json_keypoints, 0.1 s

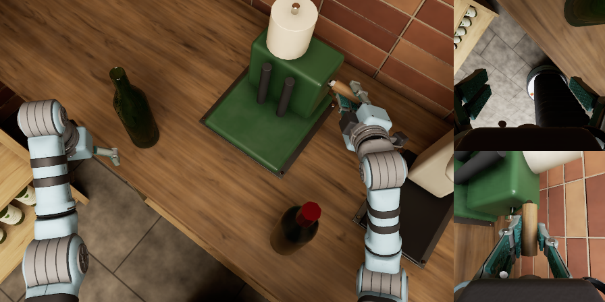R 604 -379 1105, 89 -13 -44, 37 -35 86, 23. L 553 212 1006, 0 0 -100, 0 -100 0, 120. Camera 220 -52 1820, 37 -6 -93, -13 -99 1
{"right": {"points": [497.0, -363.4, 1157.6, 595.9, -371.8, 1086.8, 611.7, -387.1, 1123.9]}, "left": {"points": [552.6, 211.6, 1126.0, 552.7, 141.7, 1006.0, 552.7, 281.6, 1006.1]}}

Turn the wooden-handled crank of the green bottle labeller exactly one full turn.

{"right": {"points": [520.9, -385.4, 1169.6, 621.2, -395.9, 1101.6, 635.3, -410.1, 1136.5]}, "left": {"points": [553.4, 211.9, 1125.4, 553.2, 141.9, 1005.4, 553.2, 281.9, 1005.4]}}
